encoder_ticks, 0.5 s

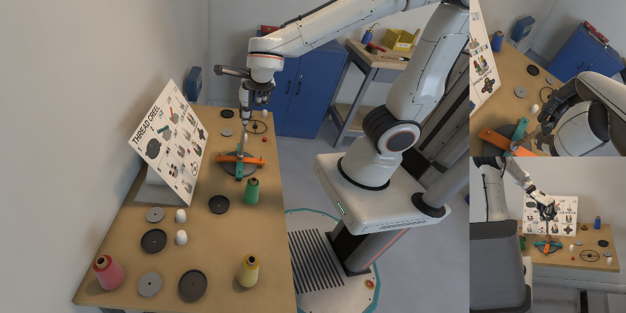R joints 12 -3 124 -63 78 90, 438 -214 233, 2 -1 -100, -25 -97 0, 16, tips 22 48 176, 34 85 178, 9 85 178, -14 60 79, -31 60 72. Torso joints 508. Base. Camera 634 458 666, -18 -72 -66, -98 18 8
2179,2017,3459,1328,2940,3078,16,22,48,176,34,85,178,9,85,178,-14,60,79,-31,60,72,508,0,0,2048

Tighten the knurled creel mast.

2237,2224,3207,1377,3341,3294,2,23,64,171,32,77,175,9,77,174,-14,61,79,-30,60,72,508,0,0,2048
